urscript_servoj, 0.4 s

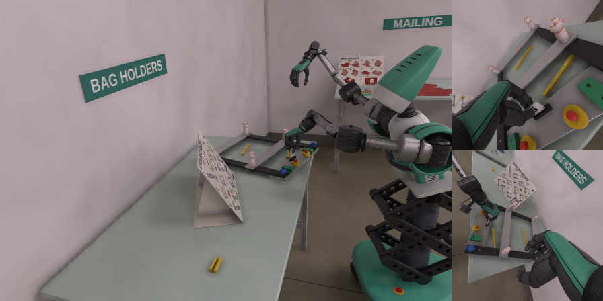R joints 127 66 -50 56 90 -116 -36, 475 -522 355, 0 1 -100, 83 56 1, 45, tips 15 17 124, 21 76 125, 4 76 125, -13 77 122, -28 79 109. L joints 113 -9 -93 72 62 -70 53, 554 -216 74, 10 12 -99, -85 53 -3, 0, tips 16 -39 125, 24 -54 125, 8 -53 126, -10 -43 56, -22 -42 51. Torso joints 133. Base. Camera 711 1360 753, 11 -91 -39, -99 -9 -8
servoj([2.2234, 1.1600, -0.8806, 0.9689, 1.5720, -2.0190, -0.6338]) # right
rq_move(137) # right
set_thumb([0.015, 0.017, 0.124]) # right
set_index([0.021, 0.076, 0.125]) # right
set_middle([0.004, 0.076, 0.125]) # right
set_ring([-0.013, 0.077, 0.122]) # right
set_little([-0.028, 0.079, 0.109]) # right
servoj([1.9767, -0.1517, -1.6166, 1.2608, 1.0864, -1.2295, 0.9221]) # left
rq_move(255) # left
set_thumb([0.016, -0.039, 0.125]) # left
set_index([0.024, -0.054, 0.125]) # left
set_middle([0.008, -0.053, 0.126]) # left
set_ring([-0.010, -0.043, 0.056]) # left
set_little([-0.022, -0.042, 0.051]) # left
set_torso([0.133])
set_base([0.000, 0.000, 0.0000])

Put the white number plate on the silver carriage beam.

servoj([1.9709, -0.1552, -1.6212, 1.2573, 1.0810, -1.2269, 0.9228]) # left
set_thumb([0.017, -0.059, 0.117]) # left
set_index([0.022, -0.046, 0.122]) # left
set_middle([0.006, -0.042, 0.120]) # left
set_ring([-0.010, -0.042, 0.056]) # left
